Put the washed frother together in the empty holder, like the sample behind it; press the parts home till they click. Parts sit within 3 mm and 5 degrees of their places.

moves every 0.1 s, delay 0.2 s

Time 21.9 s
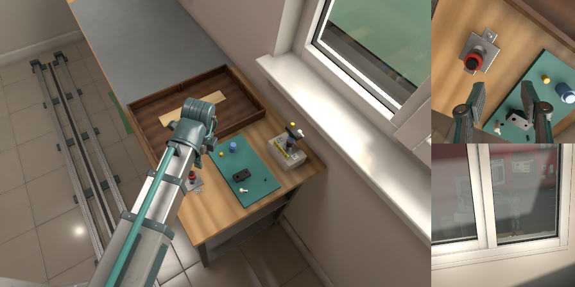C559 R487697356500600500540500592045e479642332

R545512537500489499500
R539516532500490500500
R527518522
R517516513
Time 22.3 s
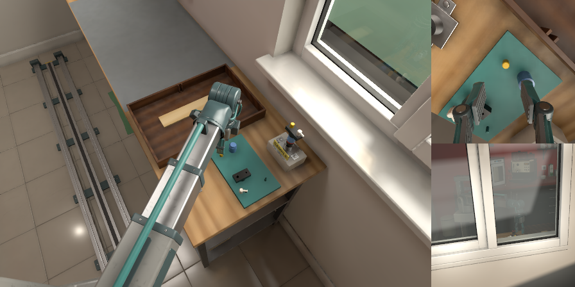C559 R504699369500600500527500596045e494644347

R507510506
R502505502
hold
R500501500
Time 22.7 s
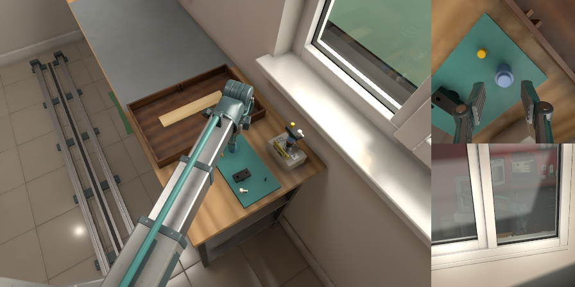C559 R511704375500600500522500598045e501648353

hold
hold
R500506500500499500491
R500513500
R500520500
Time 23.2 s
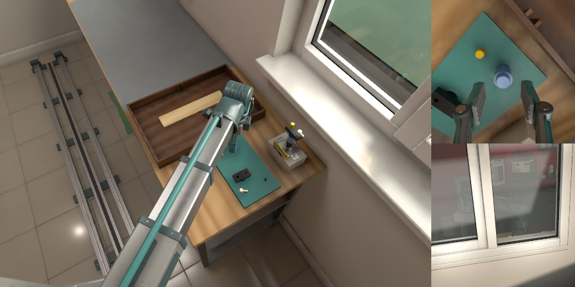C559 R511705376500600500522500598045e501649353

R500523500
R500522500
R500520500
R500513500
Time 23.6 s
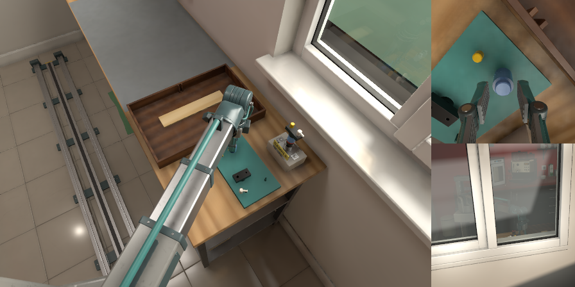C559 R511710376500600500521500598036e501653353

hold
hold
R500500500500500500465
hold
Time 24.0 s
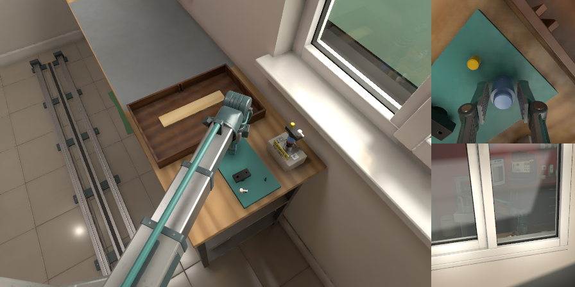C559 R511716376500600500521500598036e501658353

hold
hold
hold
hold
